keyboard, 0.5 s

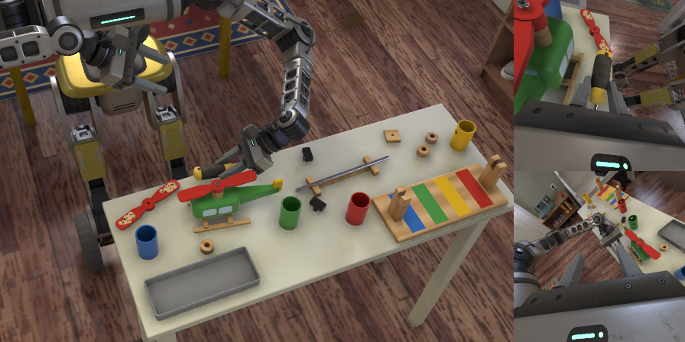R -134 944 957, 82 56 14, -3 27 -96, 60. L -1 1257 959, -77 60 -21, -27 0 96, 31. Base. Camera 1308, 5 79 61, 100 -7 0

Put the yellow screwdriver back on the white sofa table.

L> f31 x10
